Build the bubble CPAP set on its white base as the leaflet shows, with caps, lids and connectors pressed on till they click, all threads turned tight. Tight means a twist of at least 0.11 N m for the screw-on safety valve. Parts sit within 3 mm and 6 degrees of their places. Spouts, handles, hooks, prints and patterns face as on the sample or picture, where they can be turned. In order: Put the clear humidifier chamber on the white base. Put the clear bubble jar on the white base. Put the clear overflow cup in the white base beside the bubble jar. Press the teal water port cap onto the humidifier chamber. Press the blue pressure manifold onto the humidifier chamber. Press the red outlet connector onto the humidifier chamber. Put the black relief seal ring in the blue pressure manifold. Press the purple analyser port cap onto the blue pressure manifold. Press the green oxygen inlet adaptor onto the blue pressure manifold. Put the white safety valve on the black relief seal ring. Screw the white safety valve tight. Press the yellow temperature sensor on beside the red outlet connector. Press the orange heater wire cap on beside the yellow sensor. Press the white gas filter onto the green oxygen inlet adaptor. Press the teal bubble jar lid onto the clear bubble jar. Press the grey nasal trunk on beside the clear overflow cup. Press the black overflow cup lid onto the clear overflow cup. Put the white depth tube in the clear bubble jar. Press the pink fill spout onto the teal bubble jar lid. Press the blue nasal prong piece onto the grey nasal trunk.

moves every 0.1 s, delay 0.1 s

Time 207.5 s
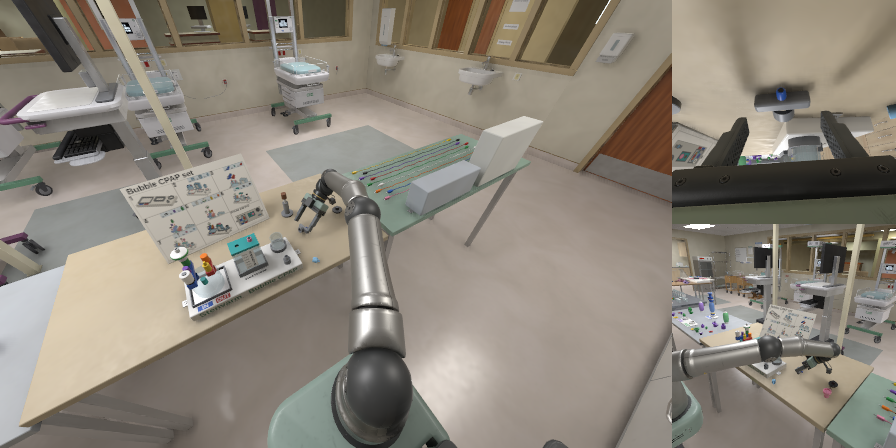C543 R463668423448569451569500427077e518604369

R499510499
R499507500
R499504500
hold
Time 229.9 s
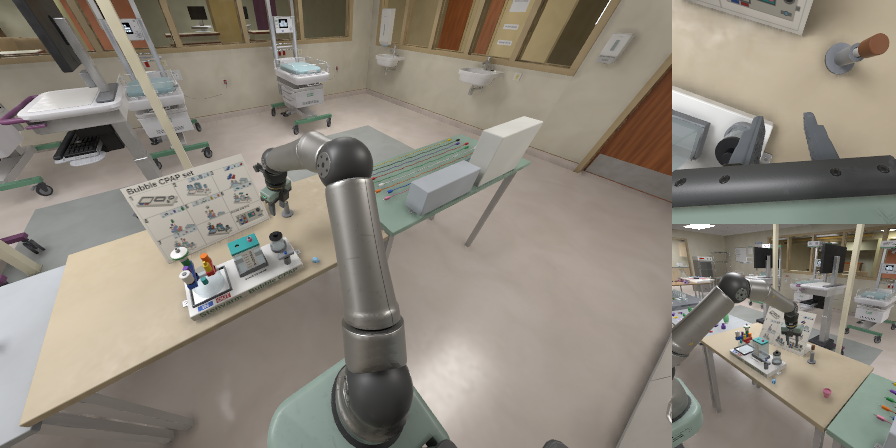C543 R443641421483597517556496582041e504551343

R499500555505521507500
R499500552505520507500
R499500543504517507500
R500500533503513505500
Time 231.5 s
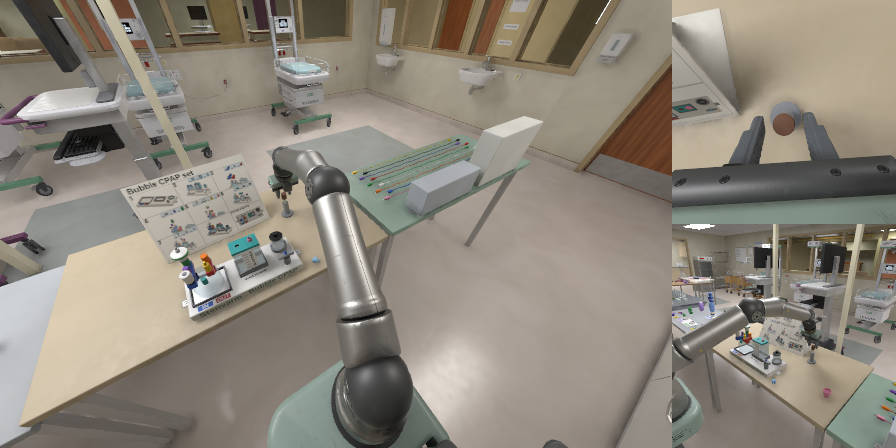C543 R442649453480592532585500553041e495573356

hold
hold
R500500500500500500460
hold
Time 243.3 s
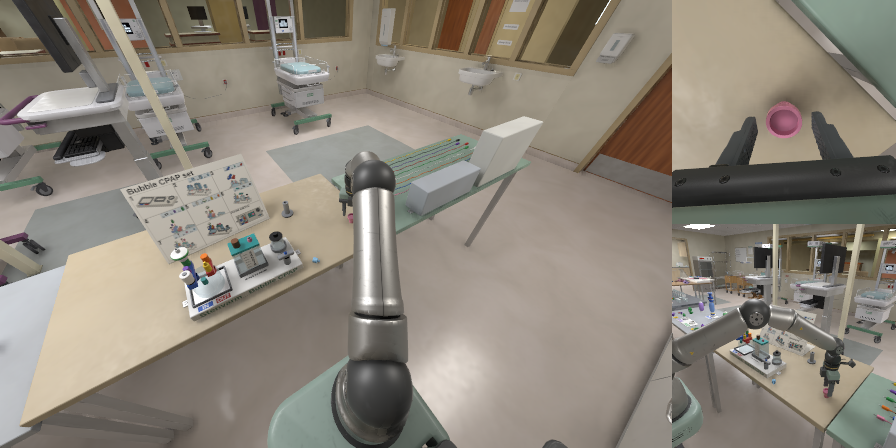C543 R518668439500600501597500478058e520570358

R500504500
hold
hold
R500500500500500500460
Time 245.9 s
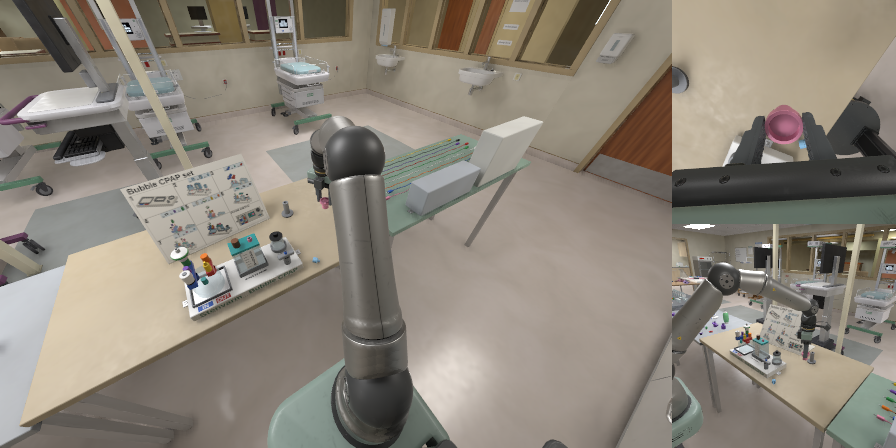C543 R488631418500600501588500453038e507544336

R459480471500510500500
R459484471500511500500
R458489471500511500500
R457493470499511500500
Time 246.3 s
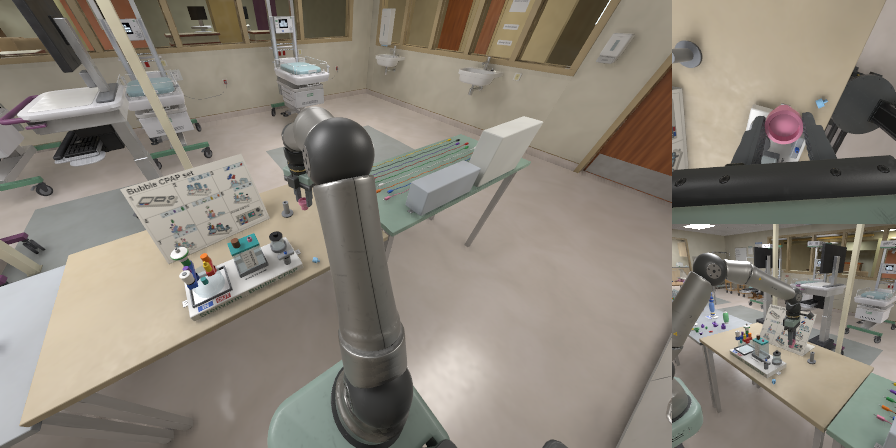C543 R470623405501600501580500439038e500537325

R457496469499511500500
R457499470500510500500
R457501470500510501500
R457503470500511501500
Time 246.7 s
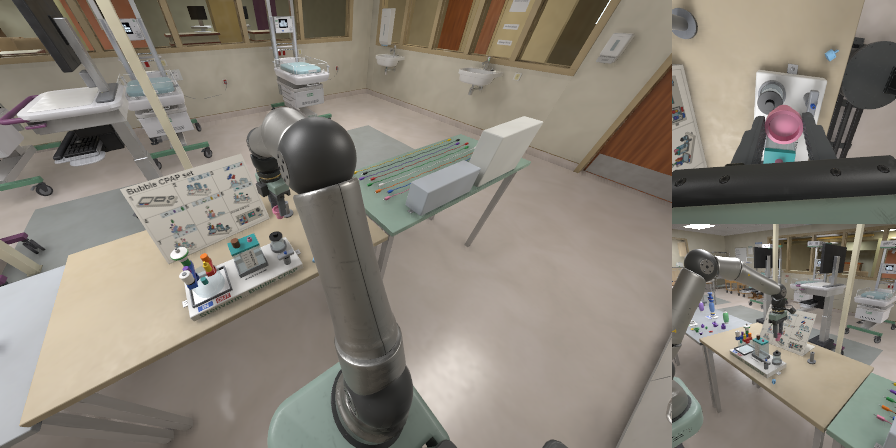C543 R450621392501600500569500427038e494534318

R458506471500511500500
R461508473500510500500
R470512478500508500500
R479513485500505500500
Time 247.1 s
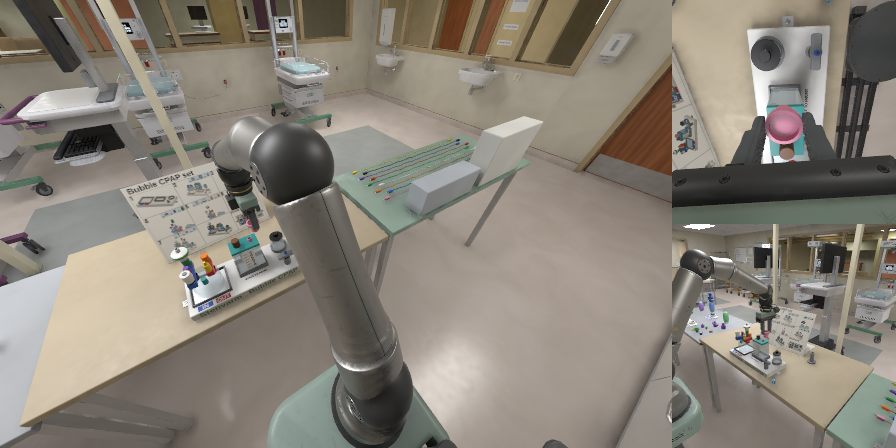C543 R433624379501600500556500417038e487534314

R489509493
hold
hold
hold
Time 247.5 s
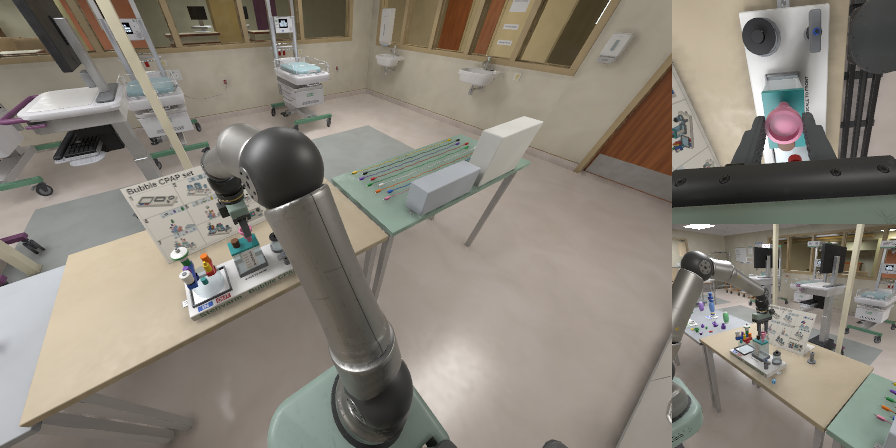C543 R428627376501600500553500416038e483536313

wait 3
R501499501
hold
R500500500500501500500
hold
hold
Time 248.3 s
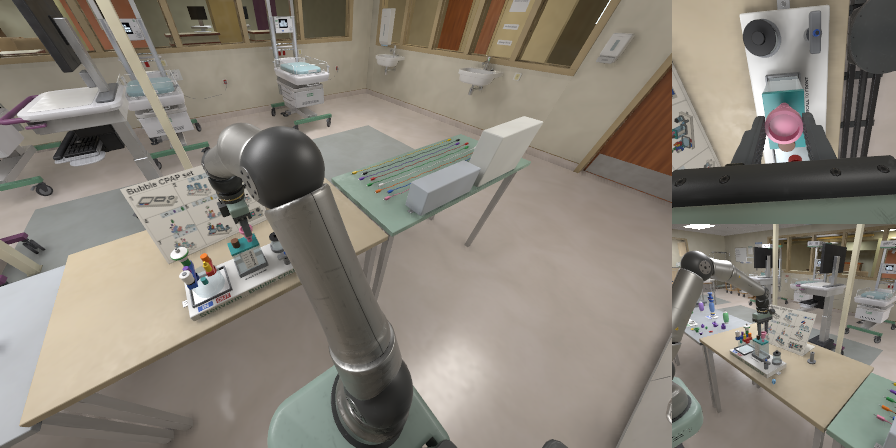C543 R429627377501600500553500415038e484535313

hold
R499501499
R499503499
R499505500
R500505500
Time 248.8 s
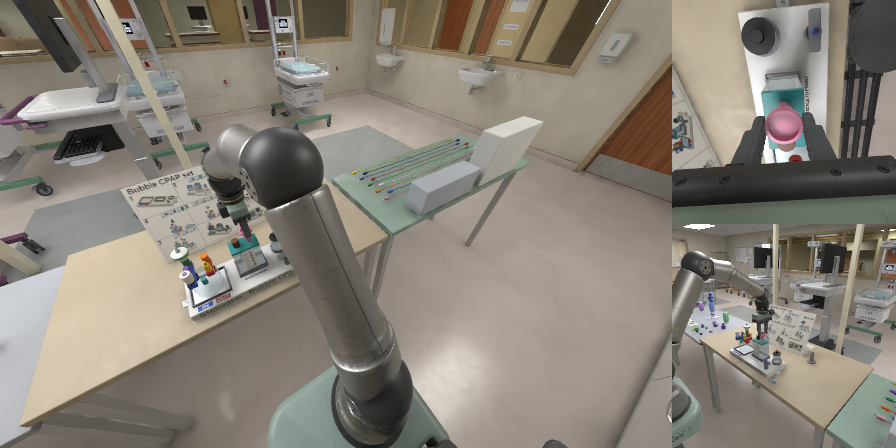C543 R428628376501600500553500415038e483536313

R500506500
R500506500
R500506500
R500505500500500501500
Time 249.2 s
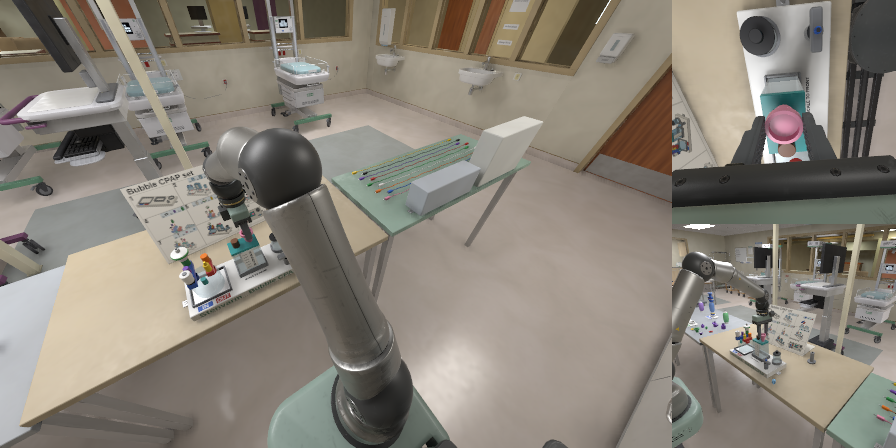C543 R428631376501600500553500415038e483536314

R500505500
R500506500
R500506500
R500507500
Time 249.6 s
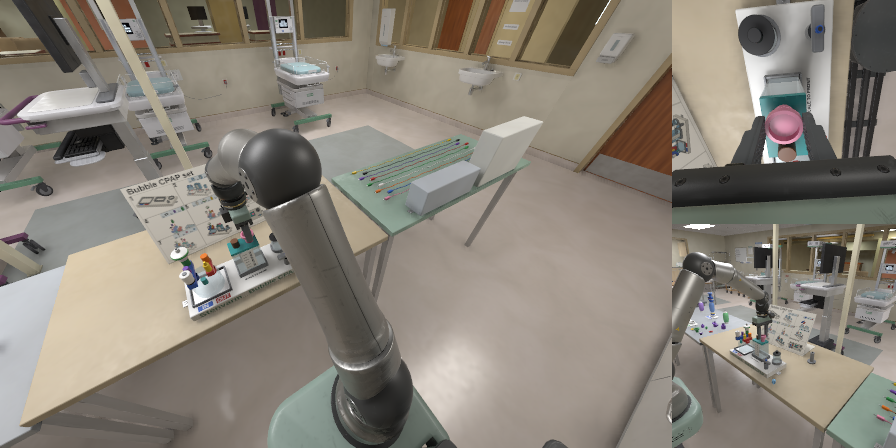C543 R428632376500600500553500415038e483536314

R500510500
R500512500
R500515500
R500517500
R499519500
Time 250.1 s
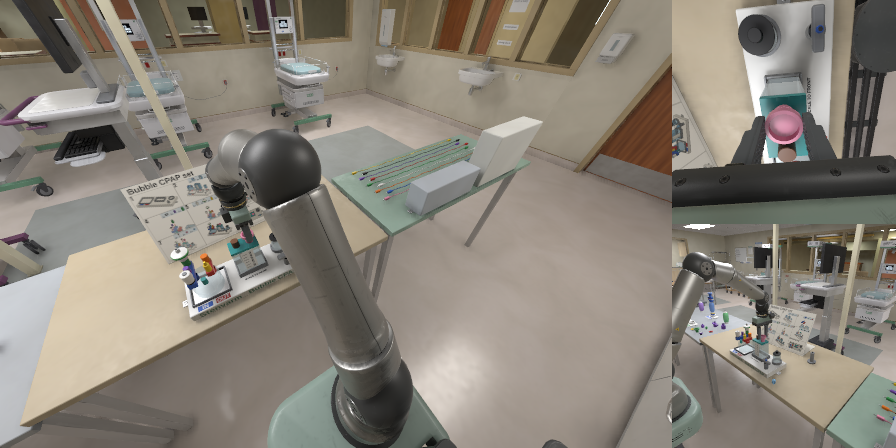C543 R428633377500600500553501415038e482537315

R499501501
hold
hold
hold
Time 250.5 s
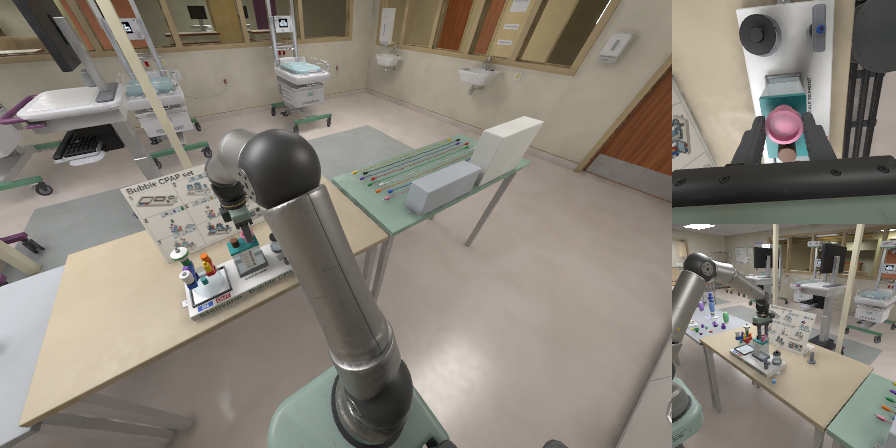C543 R428632377500600500553500415038e482537314

hold
hold
R501501499500500500510
hold
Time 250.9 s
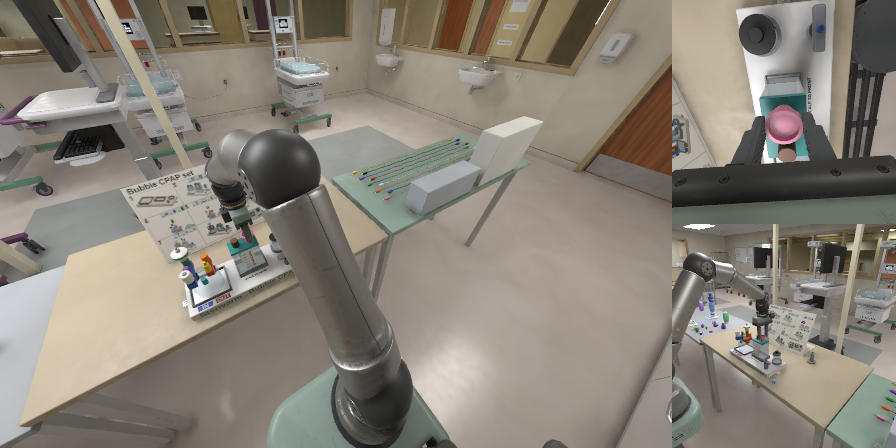C543 R428633377500600500553500415038e482537314

hold
hold
R500498500
R501489500500499500500
R503480500500496500500
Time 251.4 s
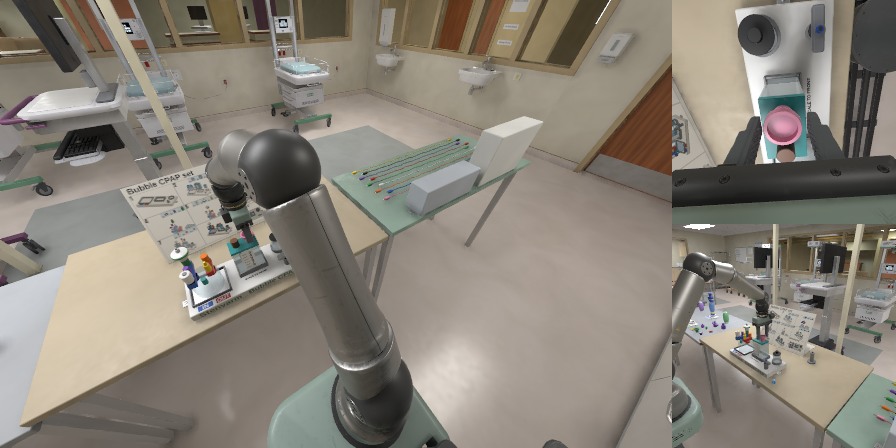C543 R428633376500600500553500415048e483536314

R510484501501487502500
R518494502502477504500
R522500502502473504500
R522500503502472504491
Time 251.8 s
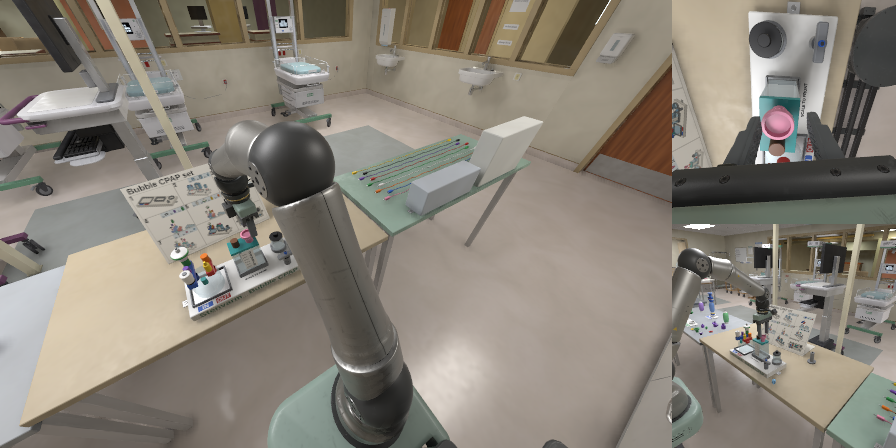C543 R433627377497600502569503427048e488533312

R522500503503472504500
R523500502504472503500
R522501502504472503500
R522503502504473503500
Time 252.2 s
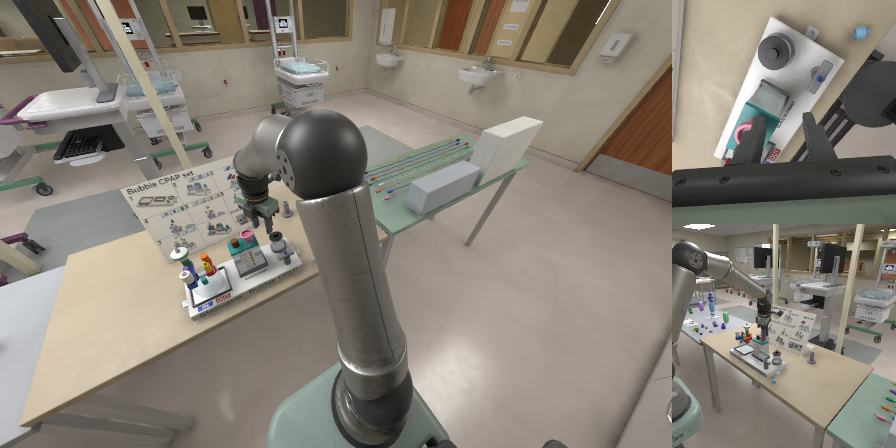C543 R443627378490599504592511463039e497530310

R522506502505473504500
R522509502506472503500
R522513503507472503500
R522517503507473503500
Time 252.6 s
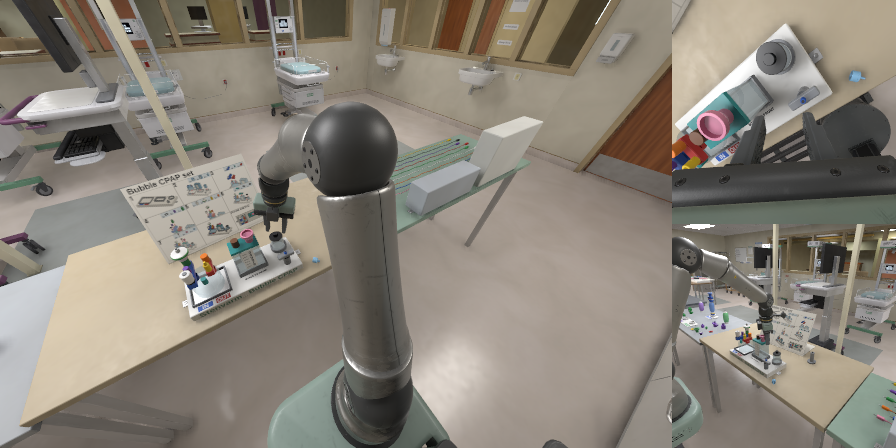C543 R453629379483598506598517506039e504528308

R523520502507473502500
R522523502507473502500
R522526502508473503500
R522528502509473502500
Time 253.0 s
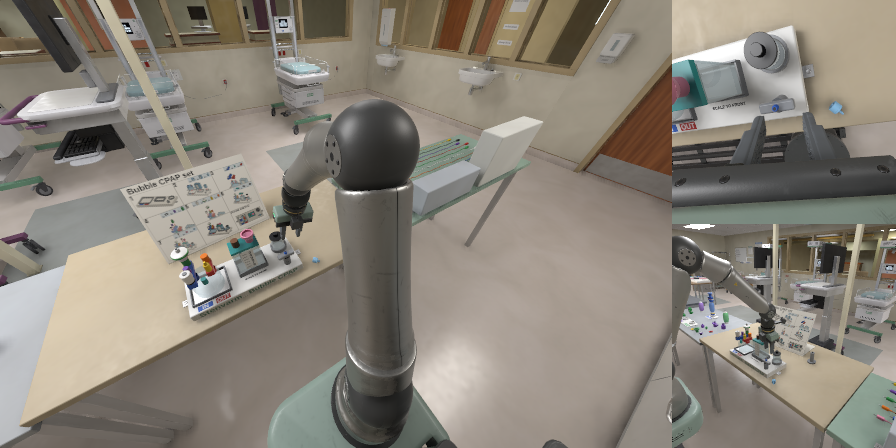C543 R462637380477597508589518542039e510528310

R522530502509473502500
R522532502509473502500
R523534503510474502500e532514526
R521534502510475502500
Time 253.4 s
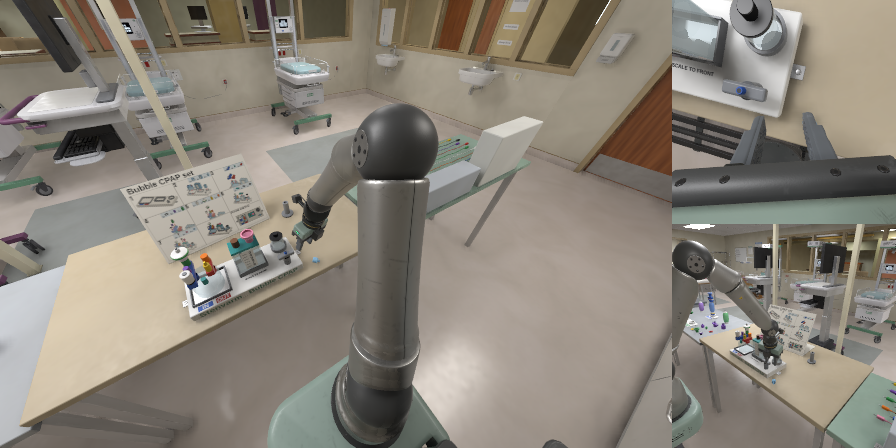C543 R473652381469595509559512580039e519531319

R518529502509479501500
R513523501507484501500
R506513500504491501500
hold
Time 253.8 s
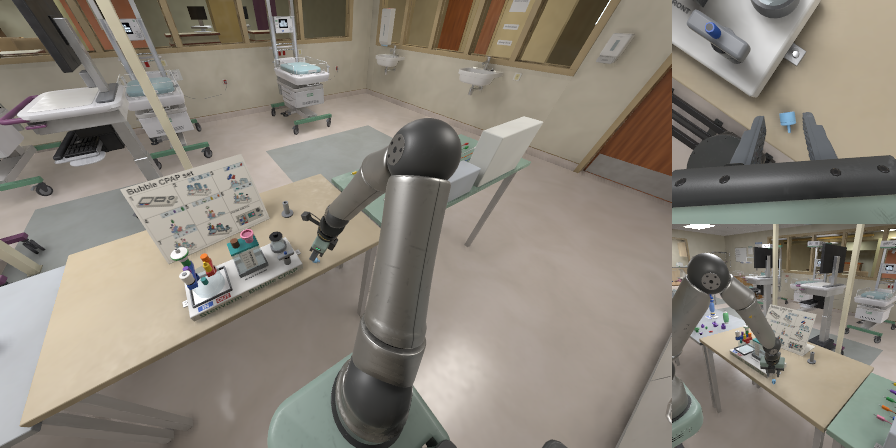C543 R480665382463592511530501595039e533539329

R500500500
hold
hold
hold
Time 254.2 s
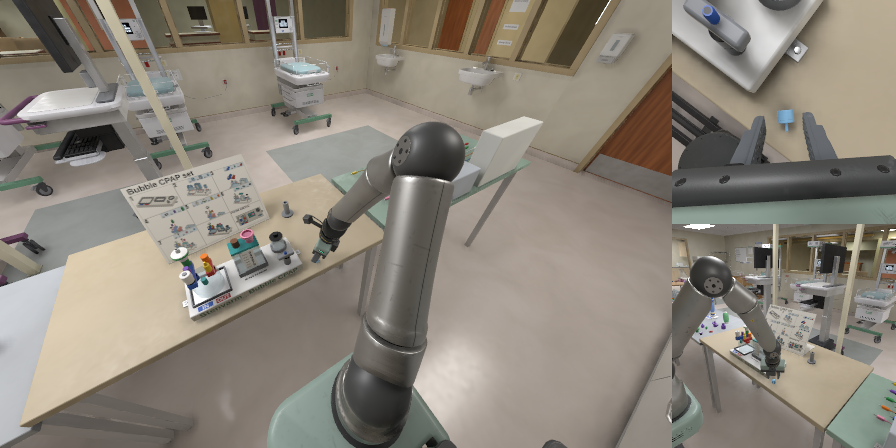C543 R481666382463592511528500596039e534540330

R499505501500500499500
R499510501
R498514501
R498515501
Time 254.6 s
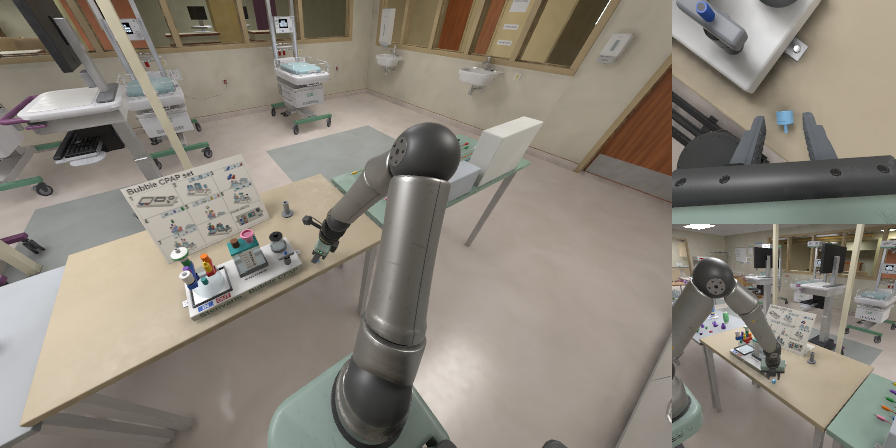C543 R481668382464592511528500596039e533541331

R497513501
R498510501
R499506501
R499504500
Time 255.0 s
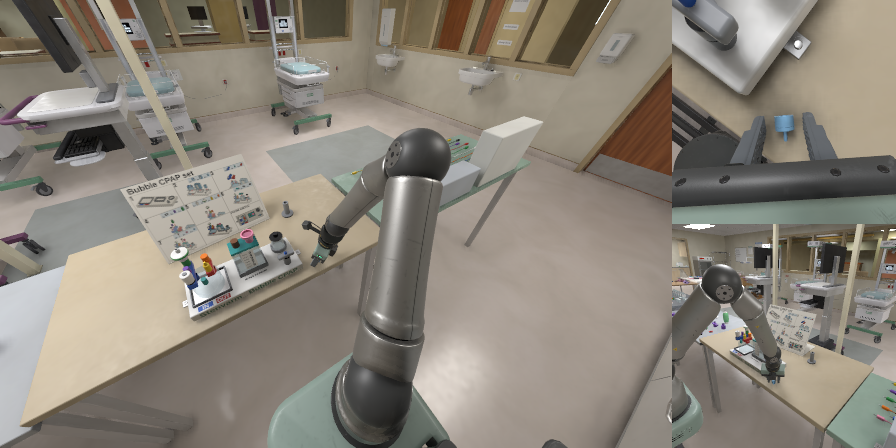C543 R480674383464592511528500596039e533545336

hold
hold
R501500500500500500461
hold
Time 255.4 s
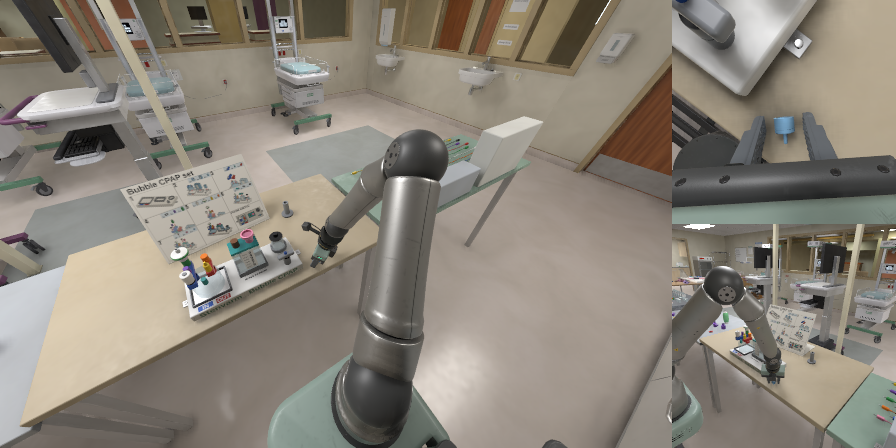C543 R479675382464592511528500596039e533545337

R500500500
hold
hold
hold
R502487500499502500500
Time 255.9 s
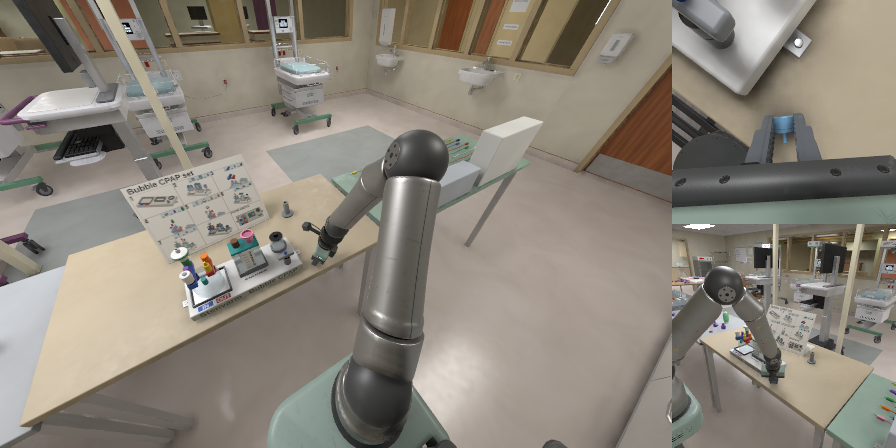C543 R480675382464592511528500596020e533545337

R502475499497505502500
R498473496491511505500
R493476497484517507500
R490477498481520508500
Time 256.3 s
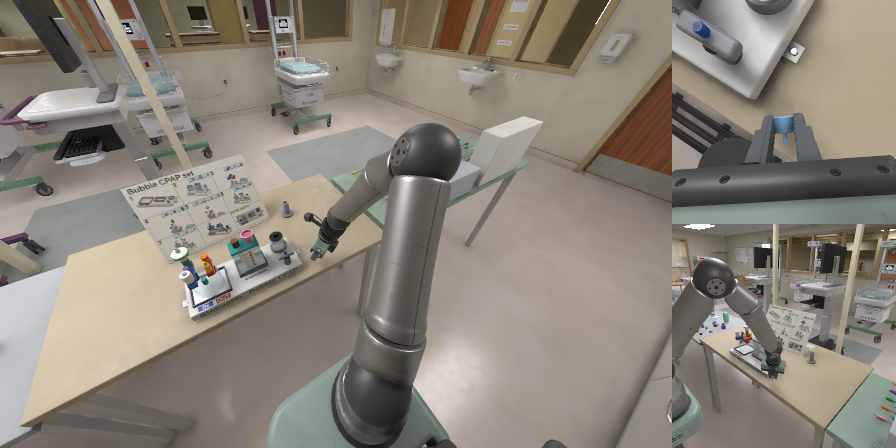C543 R479665382460592507540511591020e534541331

R489479497481521507500
R489480497481521506500
R488481497480520506500
R489484497479519506500
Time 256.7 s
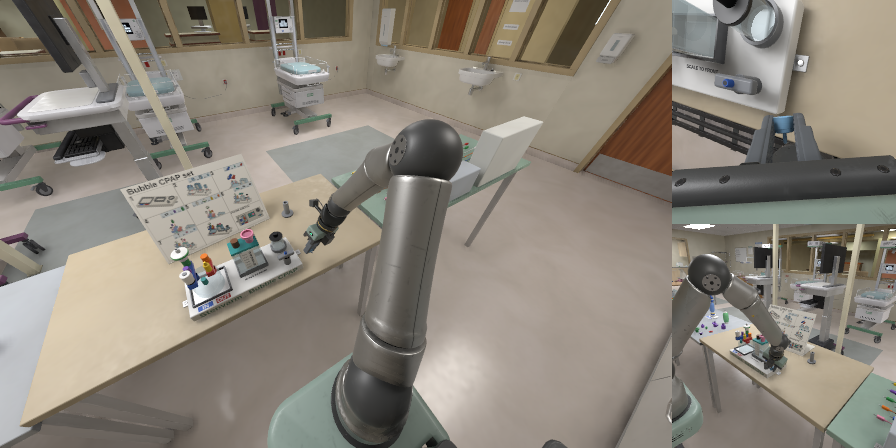C543 R475657381452588496561537570020e532539329

R489486498478519505500
R489488498478519504500
R490490497478518503500
R490491498477518502500
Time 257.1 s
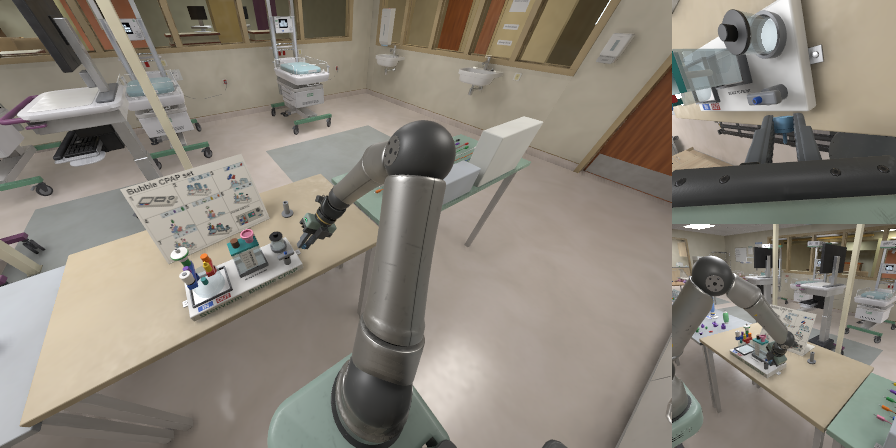C543 R469649379442579482574561528020e531540330

R489493498476517501500
R489495497476516501500
R490495497476516500500
R490496498476516499500
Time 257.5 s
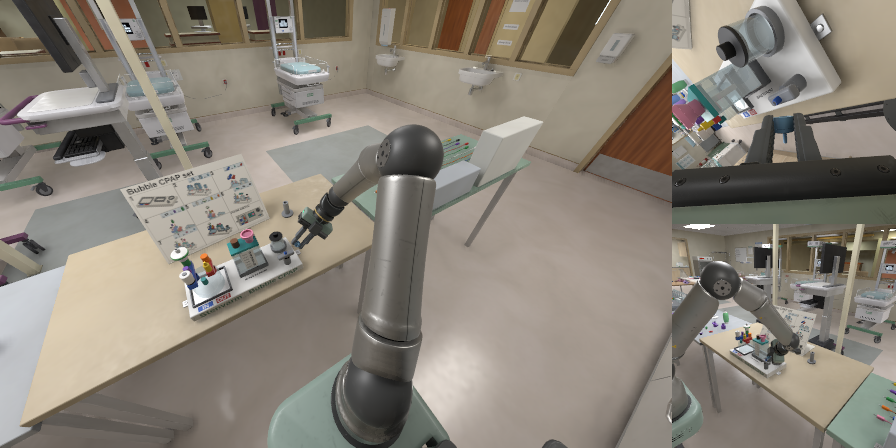C543 R465646378434569471575564484020e529543334

R490497498475515499500
R490498498475514499500
R490499498475513498500
R490500497474512497500
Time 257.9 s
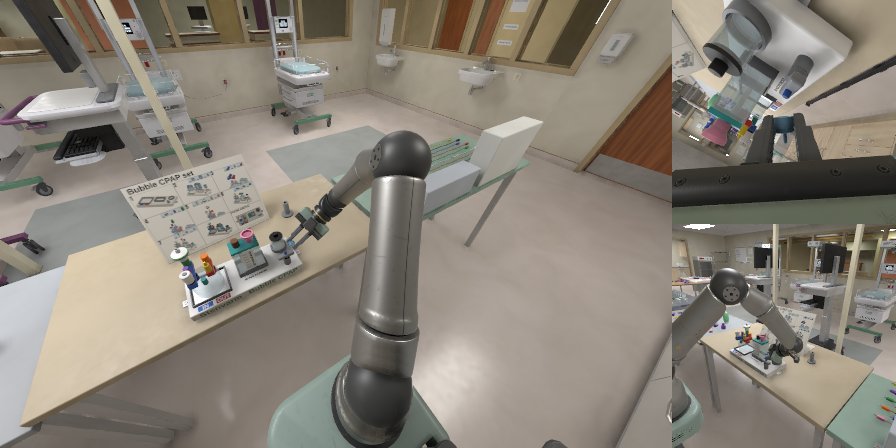C543 R460645377428558462568549445020e527547339

R490502498473512497500
R490504498474511496500
R491506499476509496500
R493509499480507497500
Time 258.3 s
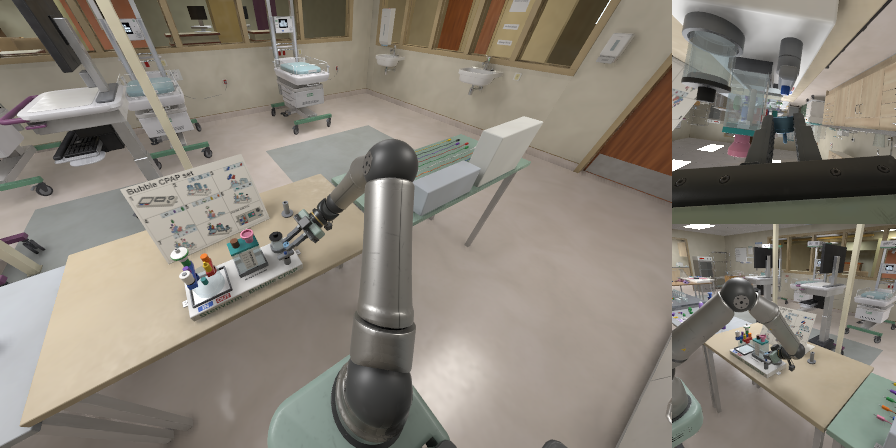C543 R456646376424545454558517421020e525553346

R495512499485505498500
R497508499492503499500
R499503500497501499500
R500500500
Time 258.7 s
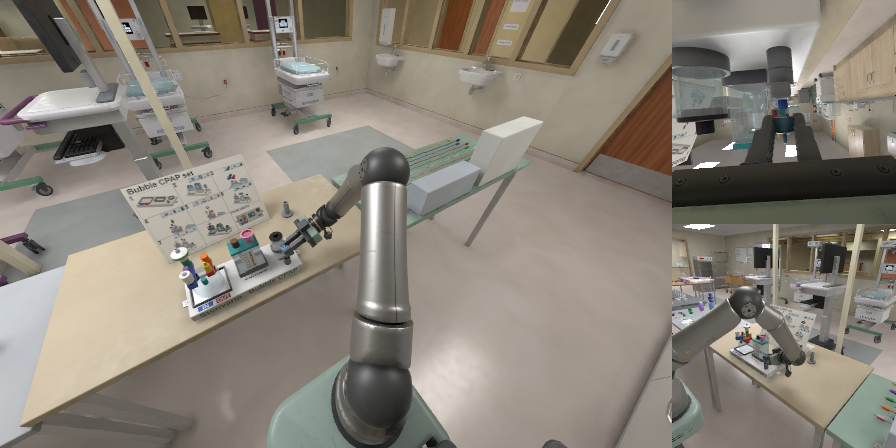C543 R454650376421538451553500415020e524559351

hold
hold
R500501499501500500500
R500502499
R500503500
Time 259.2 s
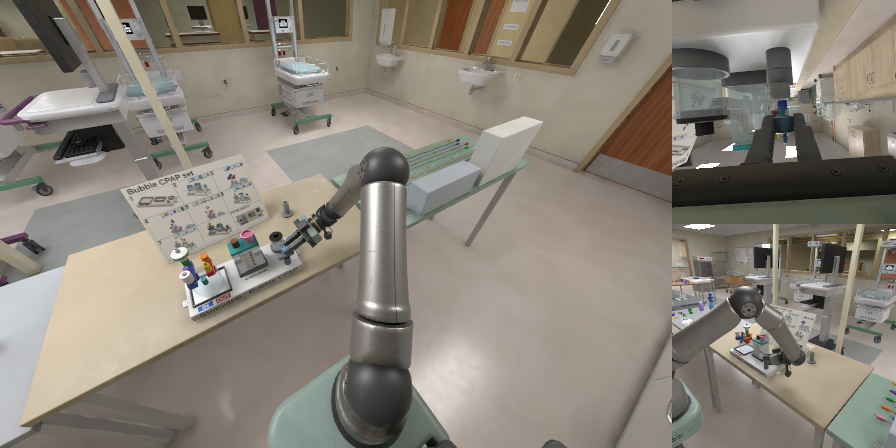C543 R454650376422538451553500415020e524559351

R500505500
R500506500
R500506500
R500506500
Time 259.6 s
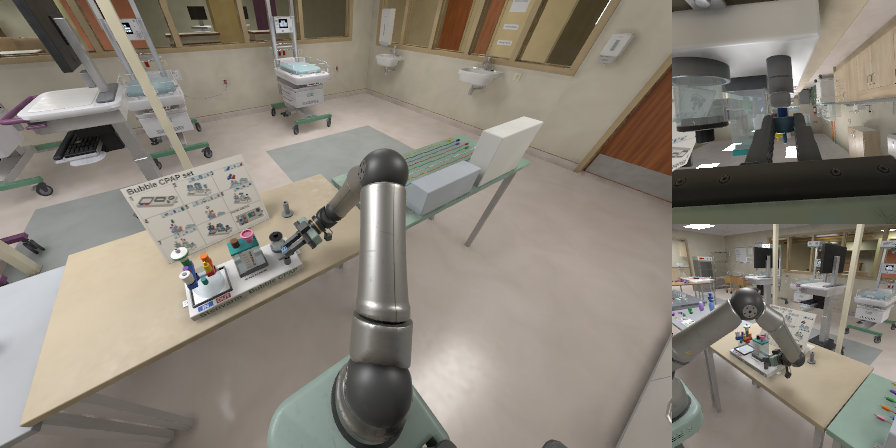C543 R454652376422538451553500415020e524560351

R500506499
R500505500
R500505500
R500508500
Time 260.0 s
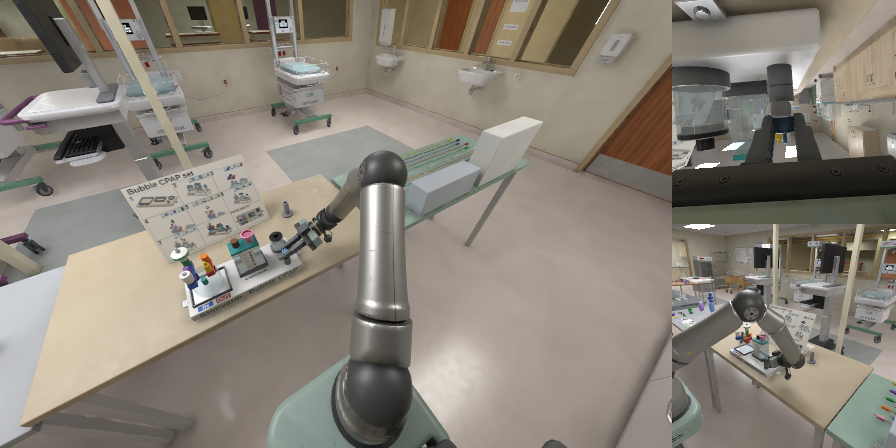C543 R454654376422538451553500415020e523562353

R500510500501500499500
R500513500
R500514500
R500517500
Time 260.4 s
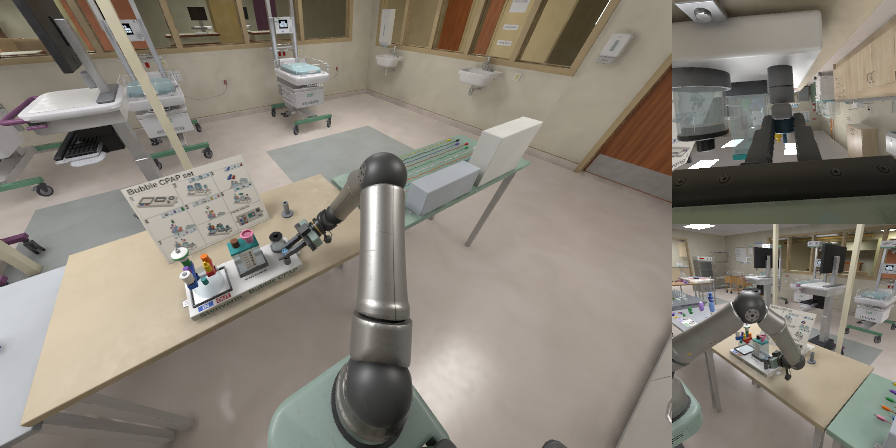C543 R454654376421536450553501416020e524563354

R500501500501500498500
hold
R500498500
hold
